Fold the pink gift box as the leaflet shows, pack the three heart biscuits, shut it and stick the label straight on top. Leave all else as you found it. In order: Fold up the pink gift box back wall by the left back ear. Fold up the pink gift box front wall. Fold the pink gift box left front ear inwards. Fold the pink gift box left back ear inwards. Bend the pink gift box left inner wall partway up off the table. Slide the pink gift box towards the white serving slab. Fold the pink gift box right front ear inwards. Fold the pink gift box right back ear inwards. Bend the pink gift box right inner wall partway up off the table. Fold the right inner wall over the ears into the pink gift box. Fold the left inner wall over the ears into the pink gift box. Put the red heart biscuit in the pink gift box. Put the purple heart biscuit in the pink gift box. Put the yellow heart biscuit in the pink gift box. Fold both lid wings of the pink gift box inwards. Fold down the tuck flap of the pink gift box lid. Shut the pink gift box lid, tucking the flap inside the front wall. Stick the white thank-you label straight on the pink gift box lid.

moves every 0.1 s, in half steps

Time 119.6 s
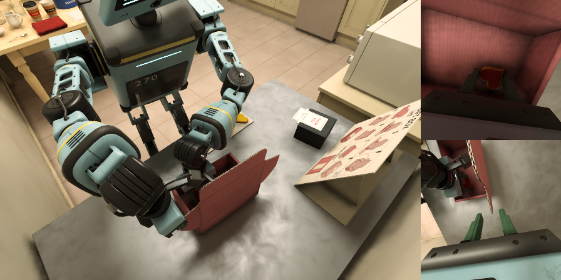C551 R477636300520597515558501419036e416600348 L489688339508599489418501443051e519632413

L500520500
hold
hold
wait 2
L499472504
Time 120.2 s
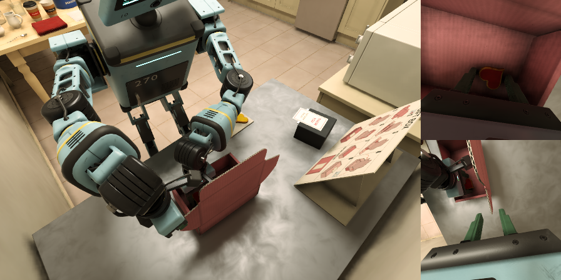C551 R477636300520597515558501419036e416600348 L489690339508599489418501443064e518633413

L496442507
L495420509
L495414514500500500511
L501418531500504500500
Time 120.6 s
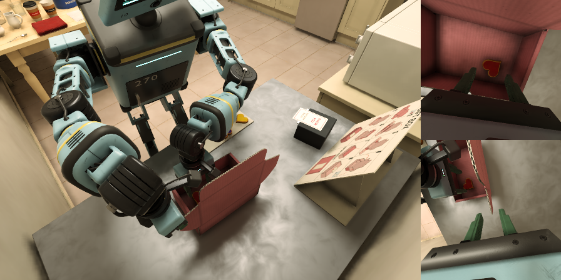C551 R477636300520597515558501419036e416600348 L488674341508599489418500442068e522626413

L511432555500510500500
L526462583500516500500
L540492604501520501500e595516557
L544506613501524501500e598516568
